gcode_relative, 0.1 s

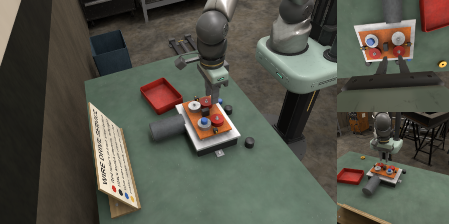R 491 246 123, -1 0 -100, 0 -100 0, 30. Camera 727 765 648, -13 -69 -71, -95 30 -12

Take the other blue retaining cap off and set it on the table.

G91 G1 X11.5 Y13.6 Z1.0
